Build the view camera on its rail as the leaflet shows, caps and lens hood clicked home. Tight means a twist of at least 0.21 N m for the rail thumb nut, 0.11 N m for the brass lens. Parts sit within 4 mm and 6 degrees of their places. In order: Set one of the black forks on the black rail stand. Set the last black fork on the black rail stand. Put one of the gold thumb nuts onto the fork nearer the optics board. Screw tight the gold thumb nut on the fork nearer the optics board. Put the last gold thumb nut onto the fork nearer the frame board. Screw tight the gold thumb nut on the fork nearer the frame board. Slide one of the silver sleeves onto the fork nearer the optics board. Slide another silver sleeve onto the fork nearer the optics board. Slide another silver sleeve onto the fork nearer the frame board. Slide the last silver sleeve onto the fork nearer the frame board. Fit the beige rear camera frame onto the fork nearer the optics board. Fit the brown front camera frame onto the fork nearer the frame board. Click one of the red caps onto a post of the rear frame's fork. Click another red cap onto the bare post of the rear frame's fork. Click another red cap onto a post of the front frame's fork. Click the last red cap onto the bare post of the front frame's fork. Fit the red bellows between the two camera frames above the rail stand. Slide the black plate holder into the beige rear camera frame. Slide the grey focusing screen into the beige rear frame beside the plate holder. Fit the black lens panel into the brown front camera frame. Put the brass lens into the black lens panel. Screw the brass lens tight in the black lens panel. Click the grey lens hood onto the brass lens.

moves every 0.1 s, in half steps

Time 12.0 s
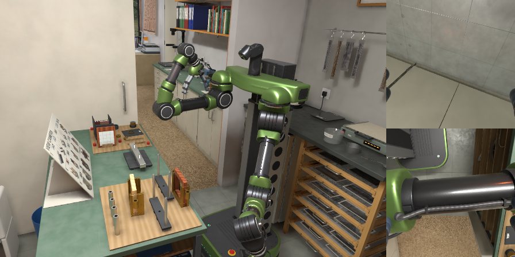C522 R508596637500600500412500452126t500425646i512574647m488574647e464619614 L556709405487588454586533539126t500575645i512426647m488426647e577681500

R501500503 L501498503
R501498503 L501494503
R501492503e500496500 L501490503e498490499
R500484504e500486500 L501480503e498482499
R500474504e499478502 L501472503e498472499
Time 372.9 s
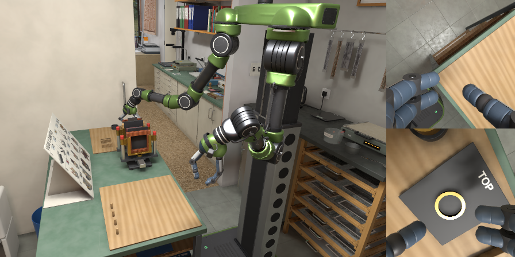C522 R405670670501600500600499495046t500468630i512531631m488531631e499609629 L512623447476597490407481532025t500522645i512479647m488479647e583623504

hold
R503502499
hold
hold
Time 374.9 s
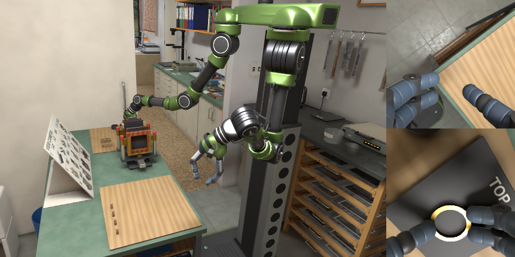C522 R405680670499600500600501495028t500477629i512523631m488523631e498609630 L512623447476597490407481532025t500522645i512479647m488479647e583623504

R500430500502494494500t500508497i500493497m500493497
R501394498505488489500t500509496m500493497
R501362498509482482500
R502344496513476477500t500510495i500492497m500492497
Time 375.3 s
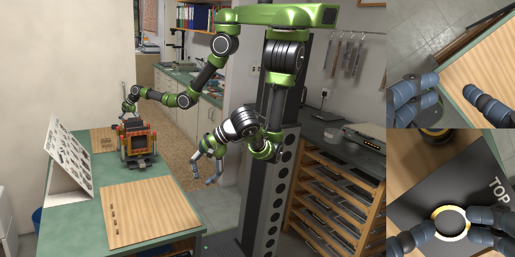C522 R404662670505600504600494502028t500477630i512523631m488523631e497608630 L512623447476597490407481532025t500522645i512479647m488479647e583623504

R501332498518470473500
R500330496521466470500
R502328490526462467500
R505332476529460466500
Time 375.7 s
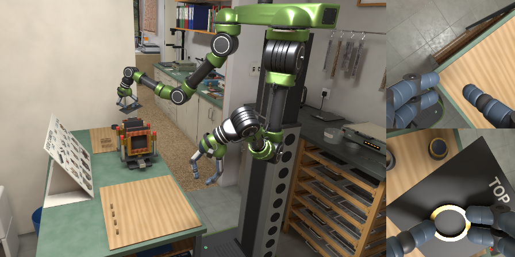C522 R405634670520596520595477520028t500477630i512523631m488523631e488602630 L512623447477597490407481532025t500522645i512479647m488479647e583623504

R516340450533456466500
R525356422537454467500
R535384387541452469500
R545416363544452472500
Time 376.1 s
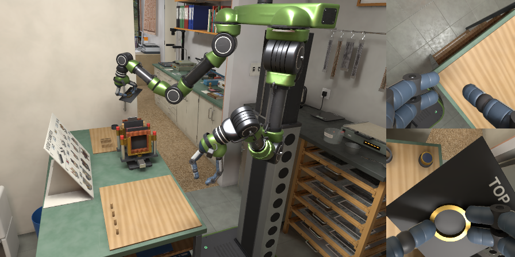C522 R409611657527585546581455536028t500477630i512522631m488523631e481599623 L512623447477597490407481532025t500522645i512479647m488479647e583623504

R550450345548452478500
R555476337551450486500
R557492333554450489500
R559500334554450489500
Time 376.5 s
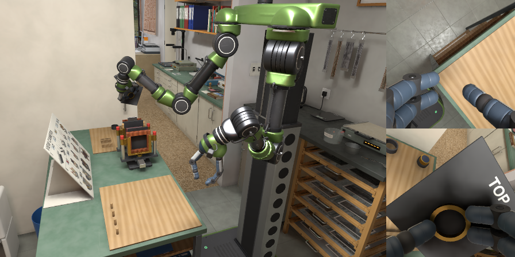C522 R417607630515564575565437541028t500477630i512522631m488523631e490607605 L512623447477597490407481532025t500522645i512479647m488479647e583623504

R558502336553452487500
R557502338551456486500
R556502339549458490500
R556504339548460494500
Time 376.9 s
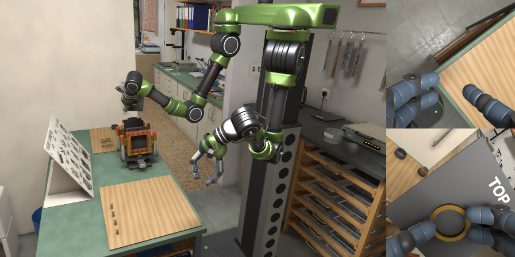C522 R426607603495538592550421535028t500477630i512522631m488523631e504613591 L512623447477597490407481532025t500522645i512479647m488479647e583623504

R557506342546460499500
R557510342543462505500
R556522346538464507500
R553538353533468509500
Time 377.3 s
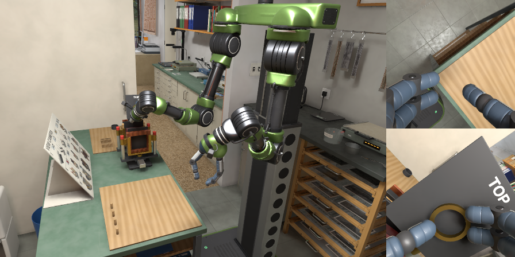C522 R435609576474514595545414525028t500477630i512522631m488523631e515616583 L512623447476597490407481532025t500522645i512479647m488479647e583623504

R544562380527474509500
R534578410521478506500
R521576448515486506500
R510560476509490504500
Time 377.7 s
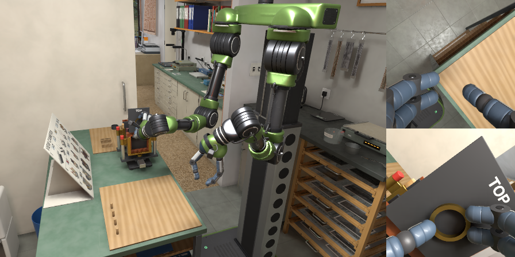C522 R440620561462500593547414519028t500477630i512522631m488523631e521617580 L512623447476597490407481532025t500522645i512479647m488479647e583623504

R505534493
R502516501
hold
R501500503
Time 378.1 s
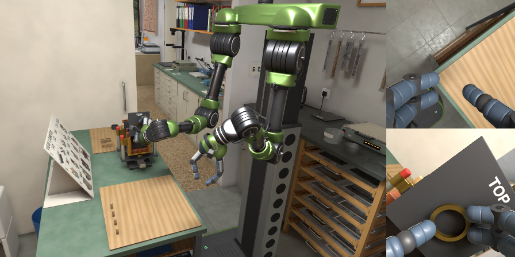C522 R440624560461499592546414519028t500477630i512522631m488523631e522617581 L512623447476597490407481532025t500522645i512479647m488479647e583623504

hold
hold
L501498503
hold
R500498504
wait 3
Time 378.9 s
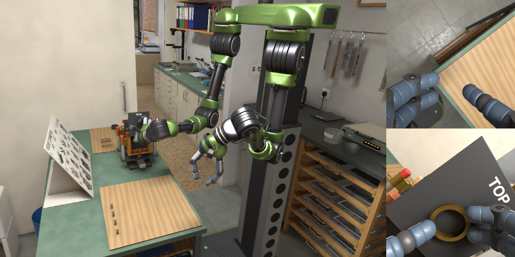C522 R440624560461499592546414519028t500477630i512522631m488523631e522617581 L512623447476597490407481532025t500522645i512479647m488479647e583623504

R498500510496498498500
R496502516494496498500
R495508517
R497514512
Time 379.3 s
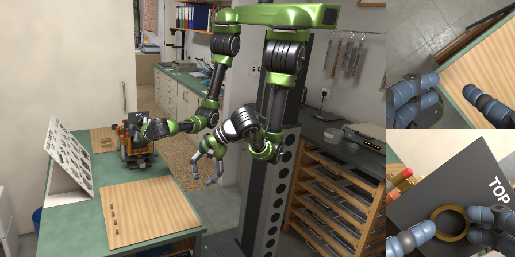C522 R439625562459502591545413522028t500477630i512522631m488523631e523618582 L512623447476597490407481532025t500522645i512479647m488479647e583623504

R500516506500498500500
R501516503
R501510503
hold
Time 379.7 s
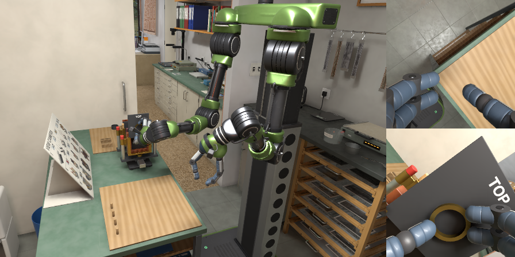C522 R439627562459502591545413522028t500477630i512523631m488523631e523618583 L512623447476597490407481532025t500522645i512479647m488479647e583623504

hold
hold
R501512503
R501528503
R501548503
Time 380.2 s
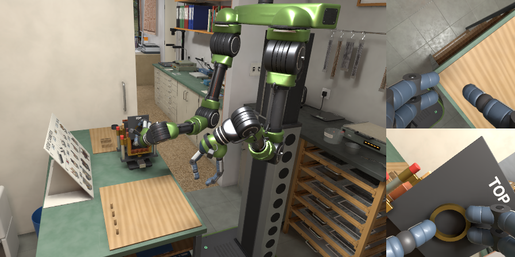C522 R439629562459502591545413522028t500477630i512523631m488523631e523618583 L512623447476597490407481532025t500522645i512479647m488479647e583623504

R501560503
R501568503t500511494i500493497m500493498
R501570503498500499500
R504560502
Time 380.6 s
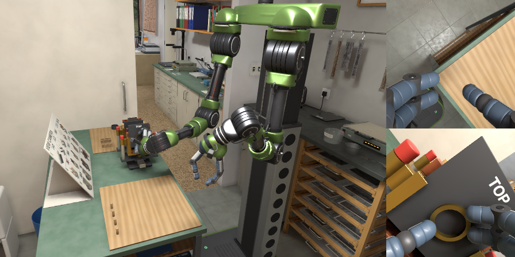C522 R439640562459502591545413522028t500477629i512523632m488523632e523618583 L512623447476597490407481532025t500522645i512479647m488479647e583623504

R504548502
R502534501
R501526503
R501516503
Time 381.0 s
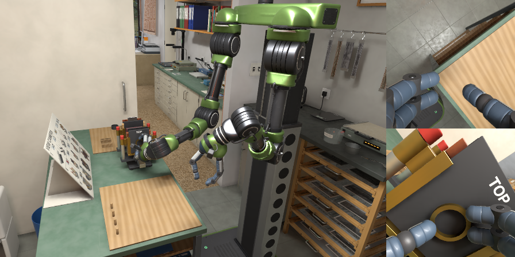C522 R439647562459502591545413522028t500477629i512523632m488523632e523618582 L512623447476597490407481532025t500522645i512479647m488479647e583623504

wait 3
Rt500505498i500496499m500496499
Rt500499500i500499500m500499500
Rt500498500i500502500m500502500
Rt500497500i500503500m500503500
Rt500496500i500505500m500505500
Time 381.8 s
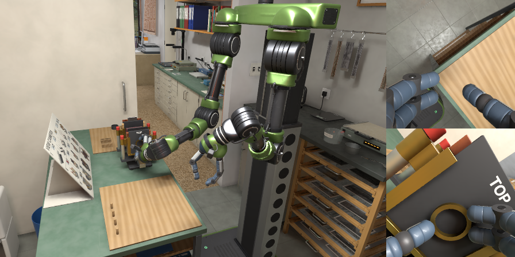C522 R439649562459502591545413522032t500475629i512525632m488525632e523618582 L512623447476597490407481532025t500522645i512479647m488479647e583623504

Rt500492500i500508500m500508500
Ri500507499m500506499
Rt500494500
Ri500502499
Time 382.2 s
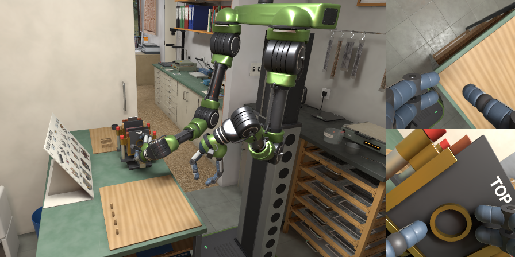C522 R439649562459502591545413523047t500468629i512532631m488531631e523618582 L512623447476597490407481532025t500522645i512479647m488479647e583623504

Rt500499500
R504498495
R509498482
R515498469
R519498464
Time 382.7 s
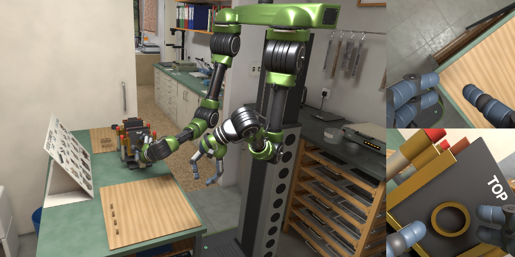C522 R440648560459502591545413523047t500467629i512532631m488532631e522617581 L512623447476597490407481532025t500522645i512479647m488479647e583623504

R516498470
R511498483
hold
hold
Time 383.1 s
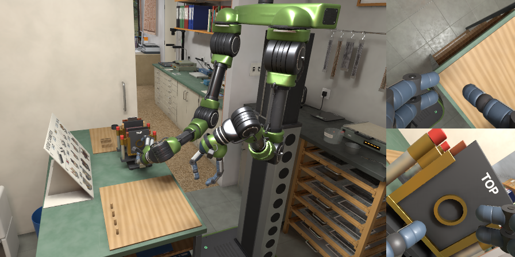C522 R442648555459502591545413523047t500467629i512532631m488532631e522616578 L512623447476597490407481532025t500522645i512479647m488479647e583623504

hold
hold
Rt500494506i500505505m500505505
Rt500481514i500518513m500518513
Rt500467516i500532516m500533516
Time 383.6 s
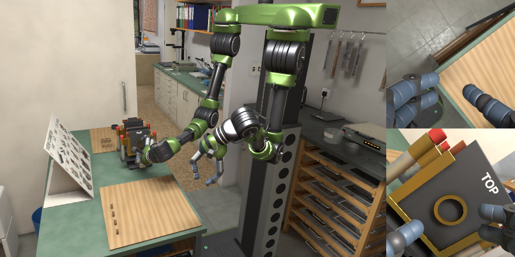C522 R442648555459502591545413523059t500461635i512538636m488538636e522616578 L512623447476597490407481532025t500522645i512479647m488479647e583623504

Rt500467511i500535511m500536511
hold
Ri500512500m500511500
Rt500494499m500503499
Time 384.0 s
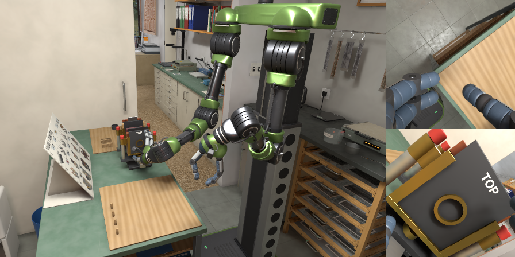C522 R442648555459502591545413523126t500428646i512574647m488574647e522616578 L512623447476597490407481532025t500522645i512479647m488479647e583623504

hold
R502496501
R502484501
R502464501496504498500
R499430502494508498500
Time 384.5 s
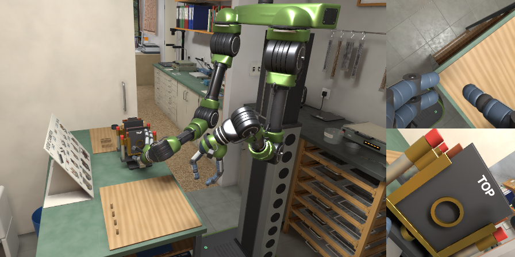C522 R442646555459503591545413523126t500425645i512574647m488574646e522616578 L512623447476597490407481532025t500522645i512479647m488479647e583623504

R499396502491512496500
R498364504487518495500
R498344506481522494500t500505500i500496500m500495500
R494334519473518502500t500512500i500488500m500487500
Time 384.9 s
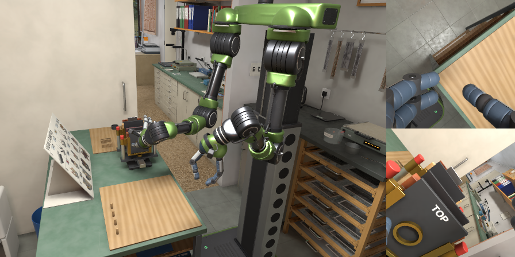C522 R442626555467511594544414525126t500425646i512573647m488573647e519615576 L512623447476597490407481532025t500522645i512479647m488479647e583623504

R490336541466512510500t500512500
R483354575463508517500t500511500i500490500m500489500
R474376608464510520500t500511500i500490500m500489500
R467412635465518518500t500511500i500489500m500488500
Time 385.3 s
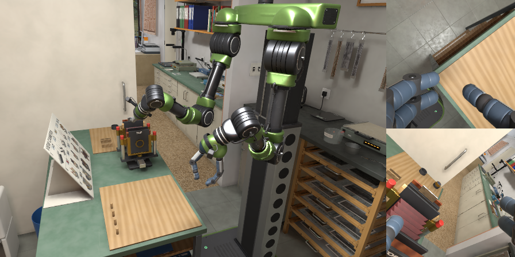C522 R439601565472529591552424540102t500440646i512560647m488558647e515614577 L512623447476597490407481532025t500522645i512479647m488479647e583623504

R459444654466524514500t500511500i500489500m500488500
R456470663465530512500t500511500i500490500m500488500
R454486667466534510500t500511500i500489500m500488500
R454492667464538509500t500511500i500489500m500488500
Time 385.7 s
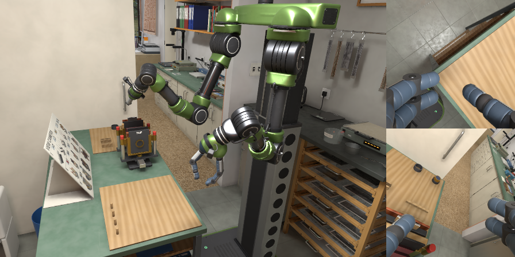C522 R432594588481544588562436545078t500452646i512548647m488546647e507614585 L512623447476597490407481532025t500522645i512479647m488479647e583623504

R456494668461540510500t500511500i500489500m500490500
R456494668459542509500t500505500i500490500m500495500
R455494670459544509500t500505500i500495500m500496500
R455494670459546509500t500501500i500499500m500499500
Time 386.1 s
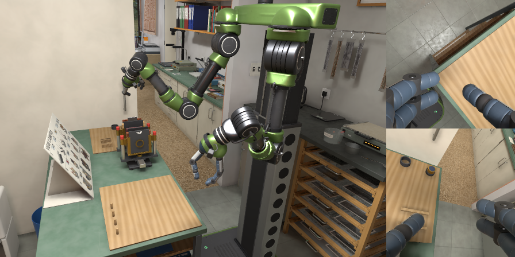C522 R424594616499563578576450542056t500462646i512536647m488535647e496610597 L512623447476597490407481532025t500522645i512479647m488479647e583623504

R455494670460546508500t500506499i500498499m500496499
R455496670460546503500t500502500m500499500
R455496670460546499500t500505499i500495499m500496499
R455496670459544490500t500499500i500499500m500501500
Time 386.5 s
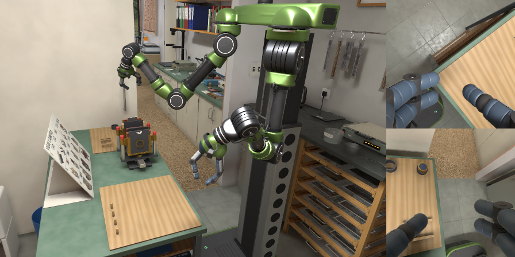C522 R415594648519581555588461528050t500466645i512533646m488533646e483601614 L512623447476597490407481532025t500522645i512479647m488479647e583623504

R455496670458544487500t500499500
R458506668461542495500
R462520664468540511500
R465552650476540523500
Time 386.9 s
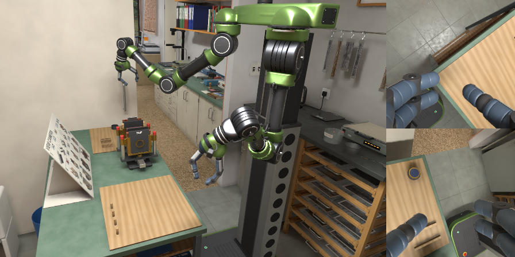C522 R408596676533590528591462513050t500465645i512533646m488534646e473586635 L512623447476597490407481532025t500522645i512479647m488479647e583623504

R471582631480538529500
R480618598484536530500
R486642566486534529500
R495660535489534528500
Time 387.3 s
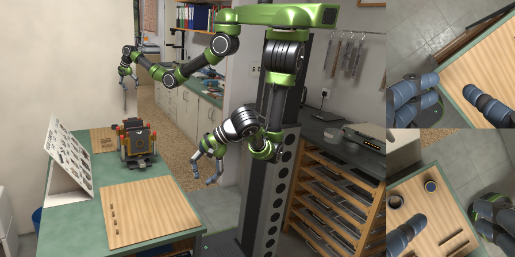C522 R403613695523597511597477496051t500465645i512533646m488534646e477584646 L512623447476597490407481532025t500522645i512479647m488479647e583623504

R499668513491532529500
R502670501493528527500
R503670497495526524500
R506660496496522520500
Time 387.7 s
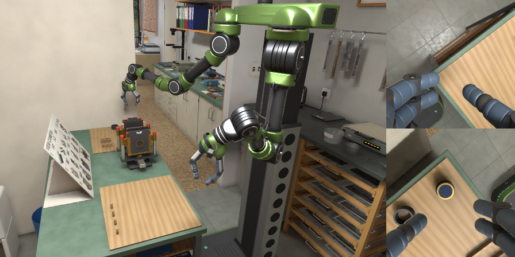C522 R402641697510599502597490479051t500465645i512533646m488534646e485594645 L512623447476597490407481532025t500522645i512479647m488479647e583623503

R504644495498518516500
R505610493499512513500
R502574494501506509500
R502540494
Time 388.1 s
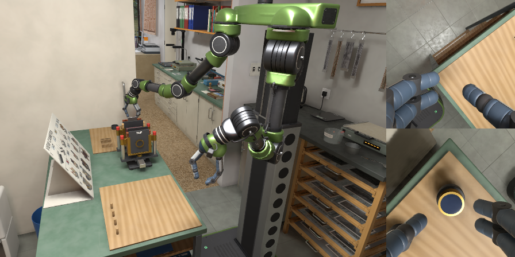C522 R402662697503600499595497470051t500465645i512533646m488534646e489597644 L512623447476597490407481532025t500522645i512479647m488479647e583623503

hold
hold
R502500496502500501500
hold
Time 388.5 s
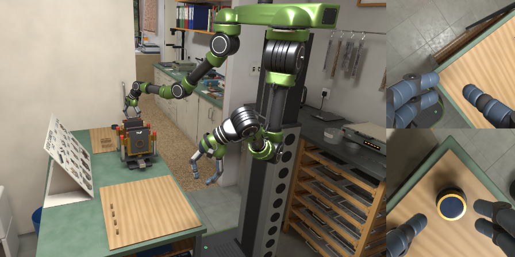C522 R402664697502600499595498470051t500465645i512533646m488534646e489598643 L512623447476597490407481532025t500522645i512479647m488479647e583623503

hold
R503496499
R504502500
R506512502
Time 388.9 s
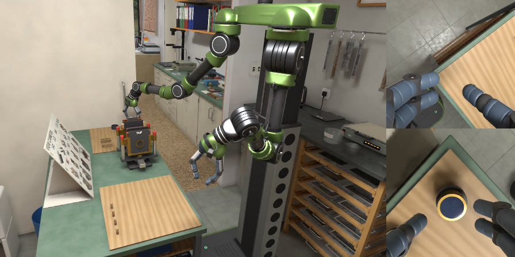C522 R402664697502600500595498470051t500465645i512533646m488534646e489598643 L512623447476597490407481532025t500522645i512479647m488479647e583623503

R506526502499502502500
R504534502
R503536499
R503530499
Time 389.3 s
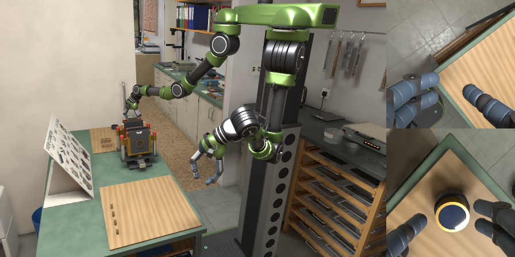C522 R403671697501600499595499469051t500465645i512533646m488534646e489597644 L512623447476597490407481532025t500522645i512479647m488479647e583623503

R503522497t500508500i500492500m500492500
Rt500512500i500488500m500488500
Rt500512500i500488500
R503498499i500493500m500493500
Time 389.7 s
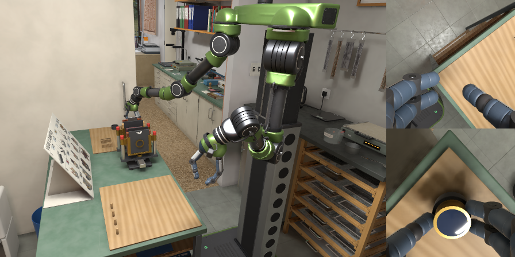C522 R403673697501600499595499469032t500475646i512524647m488524647e488596644 L512623447476597490407481532025t500522645i512479647m488479647e583623503

Rt500503499i500498499m500499500
Rt500508497i500495498m500495498
Rt500512495i500491497m500492497
hold
Rt500512496i500489497m500490498
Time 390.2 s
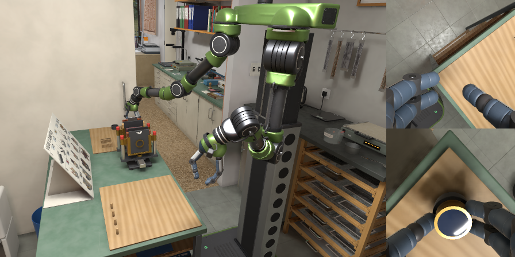C522 R403673697501600499595499469030t500477644i512524646m488524646e488596644 L512623447476597490407481532025t500522645i512479647m488479647e583623503

hold
R503490499t500511497
R503476499
R503448499501496498500
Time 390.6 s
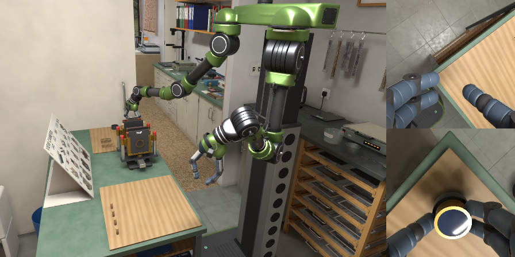C522 R403671697501600499595499469030t500477645i512524646m488524646e489597644 L512623447477597490407481532025t500522645i512479647m488479647e583623503

R503416499500490494500
R503382499498484488500
R500356500495478485500
R501338498495472481500
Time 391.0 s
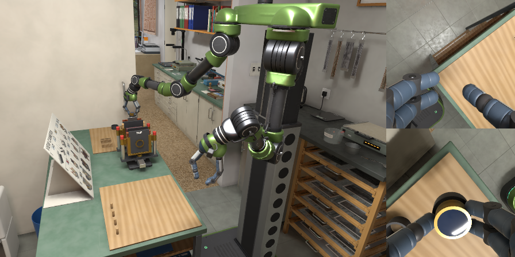C522 R403655697506600499597494477030t500477645i512524646m488524646e488596644 L512623447476597490407481532025t500522645i512479647m488479647e583623503

R502332496495466476500
R505332483496462473500
R509338463499460471500
R517354431499458470500
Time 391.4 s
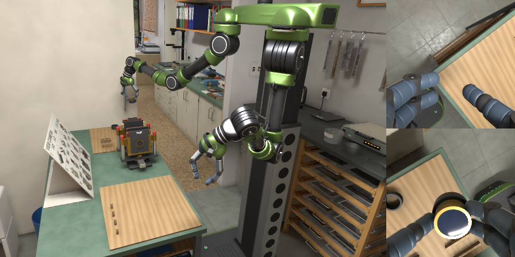C522 R403628695520598500598480497030t500477645i512524646m488524646e480587648 L512623447477597490407481532025t500522645i512479647m488479647e583623503

R526376398502454468500
R535408372503452465500
R540440354506450464500
R543468347513452477500
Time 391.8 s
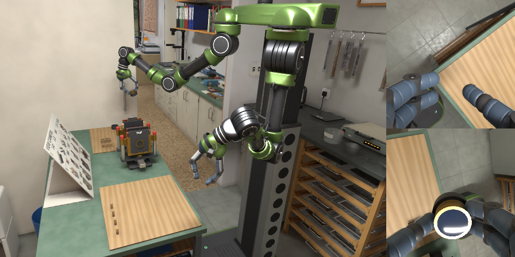C522 R409610673538591513588460525030t500477645i512524646m488524646e475587640 L512623447477597490407481532025t500522645i512479647m488479647e583623503

R544486343525454502500
R549494341533454520500
R553496336536452523500
R556498335537448519500
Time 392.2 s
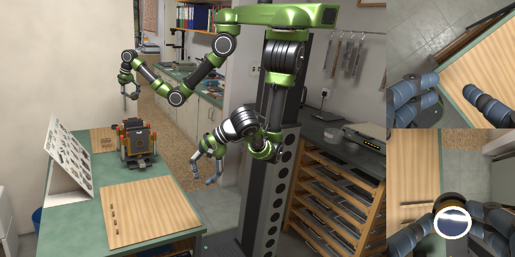C522 R416609647523589539582461541030t500477645i512524646m488524646e485602621 L512623447477597490407481532025t500522645i512479647m488479647e583623504

R555500332538446513500
R552502333538446507500
R550500335540446501500
R551502337541444499500
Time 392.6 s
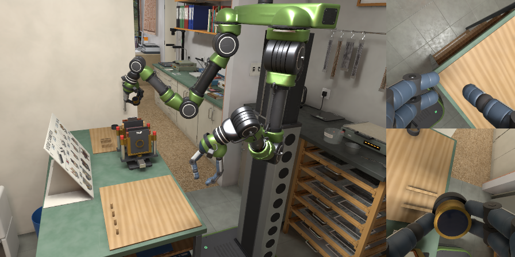C522 R423609623504580560571455555030t500477645i512524646m488524646e499613604 L512623447477597490407481532025t500522645i512479647m488479647e583623504

R551502337542444498500
R552502340543444496500
R552502340543446494500
R551502342543448494500
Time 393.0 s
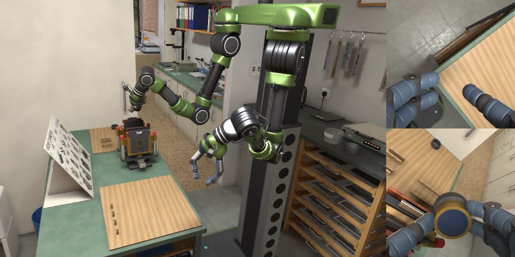C522 R431609595483562576550439561030t500477645i512524646m488524646e512617593 L512623447477597490407481532025t500522645i512479647m488479647e583623504

R551502342541452495500
R551506342538456496500
R550514343536460495500
R546530350535466493500
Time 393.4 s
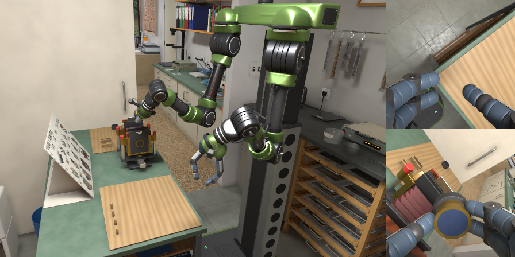C522 R440611565460542582530422554030t500477645i512524646m488523646e519617584 L512623447477597490407481532025t500522645i512479647m488479647e583623504

R542554359535476488500
R534582384538486481500
R524612419547496474500
R514626456554504468500
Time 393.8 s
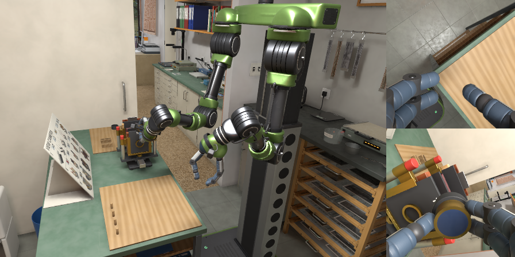C522 R445625546458525587516407534030t500477645i512524646m488523646e520614574 L512623447476597490407481532025t500522645i512479647m488479647e583623504

R504626484559508466500
R500612506555508471500
R496596520543504479500t500511497m500490496
R492576529529498488500
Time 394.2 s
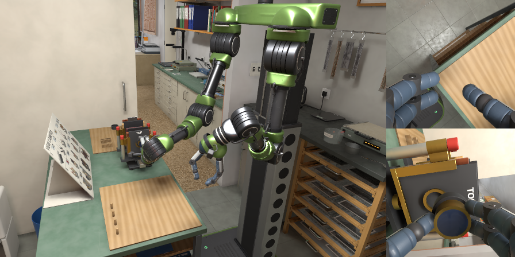C522 R445642546464504593503400505030t500476645i512523646m488523646e514609565 L512623447476597490407481532025t500522645i512479647m488479647e583623504

R491552533
R492530531505494498500
hold
hold
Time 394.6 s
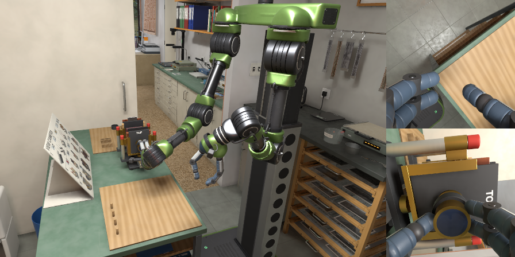C522 R443649550461499592501400499030t500476645i512523646m488523646e514609566 L512623447476597490407481532025t500522645i512479647m488479647e583623504

hold
hold
R501498509502498501500
R500498517
